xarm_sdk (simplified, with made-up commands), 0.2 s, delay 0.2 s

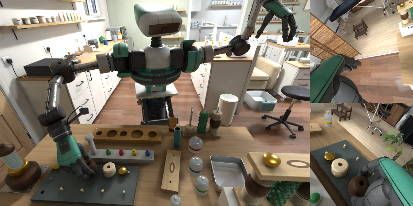R 554 -349 48, -7 29 -95, 97 22 0, 41, tips 15 19 124, 24 74 125, 6 76 125, -10 41 63, -21 39 58. L 342 448 431, 0 0 -100, -95 -30 0, 96, tips 15 12 123, 21 -106 124, 4 -106 125, -13 -107 122, -28 -104 102. Base. Camera 949 -157 530, -85 13 -51, 17 99 -2
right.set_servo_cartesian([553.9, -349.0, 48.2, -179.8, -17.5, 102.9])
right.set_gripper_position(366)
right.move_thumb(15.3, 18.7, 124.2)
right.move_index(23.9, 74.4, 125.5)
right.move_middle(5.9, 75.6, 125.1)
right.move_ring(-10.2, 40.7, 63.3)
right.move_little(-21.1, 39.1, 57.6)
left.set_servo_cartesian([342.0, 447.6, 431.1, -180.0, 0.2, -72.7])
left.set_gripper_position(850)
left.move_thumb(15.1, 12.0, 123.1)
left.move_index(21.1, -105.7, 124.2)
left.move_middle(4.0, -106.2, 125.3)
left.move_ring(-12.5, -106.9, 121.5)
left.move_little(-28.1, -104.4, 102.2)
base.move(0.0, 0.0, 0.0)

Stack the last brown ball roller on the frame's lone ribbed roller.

right.set_servo_cartesian([550.2, -341.1, 80.7, -179.8, -17.5, 102.9])
right.set_gripper_position(233)
right.move_thumb(17.0, 44.0, 117.6)
right.move_index(22.8, 60.4, 122.5)
right.move_middle(6.0, 60.5, 121.1)
right.move_ring(-10.1, 41.1, 59.1)
right.move_little(-20.5, 39.7, 54.0)
left.set_servo_cartesian([342.1, 447.6, 431.1, -180.0, 0.2, -72.7])
base.move(0.1, 0.1, 0.0)
